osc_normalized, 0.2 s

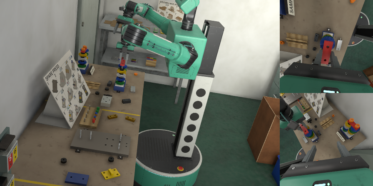R 471 -140 1103, 29 50 -82, 86 -51 0, 73. L 427 71 987, 1 1 -100, -100 9 -1, 27. Base. Camera 489 2007 1771, -9 -89 -46, -99 3 15

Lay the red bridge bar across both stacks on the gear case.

[-0.002, 0.001, 0.001, 0.000, 0.000, 0.000, -0.32, 0.001, 0.004, -0.045, 0.000, 0.000, 0.000, 0.99, 0.000, 0.000, 0.000]
